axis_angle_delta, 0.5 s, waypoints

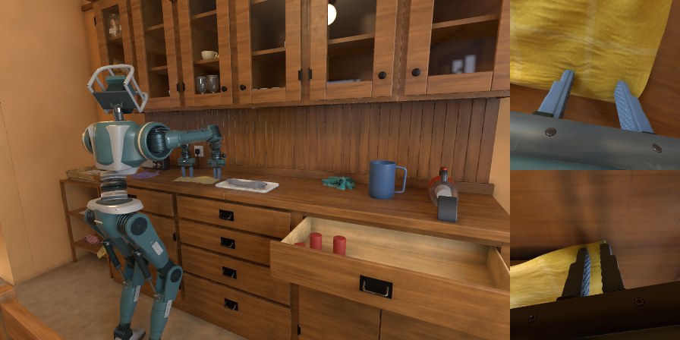R 582 -150 199, 0 0 -100, 21 -98 0, 14. L 536 70 199, 1 0 -100, -16 99 0, 50. Base. Camera -845 -1265 599, 85 49 -20, 50 -87 -3

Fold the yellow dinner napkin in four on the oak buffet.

right position: -0.5 -0.1 1.9; rotation: 0.01 0.02 1.00 9.8; gripper: 5.6
left position: 0.1 0.1 1.9; rotation: -0.01 0.05 -1.00 9.9; gripper: 5.6
base: 0.0 0.0 0.0
